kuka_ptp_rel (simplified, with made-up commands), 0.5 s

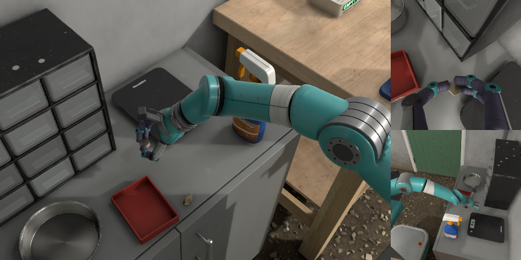R joints 82 56 60 34 39 -4, 239 -626 50, 46 -51 -72, -54 -81 23, 10, tips 0 -16 109, 10 3 108, -10 14 110. Torso joints 452. Camera 533 -153 764, -44 -45 -77, -73 68 2

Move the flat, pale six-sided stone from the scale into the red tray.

PTP_REL {A1 -4.51, A2 -7.63, A3 16.75, A4 12.84, A5 2.11, A6 -24.53}
GRIP(0.0)
SET_thumb({thumb_x 0.0, thumb_y 1.0, thumb_z -0.5})
SET_index({index_x 0.0, index_y -1.3, index_z -0.7})
SET_middle({middle_x 0.0, middle_y -1.0, middle_z -0.9})
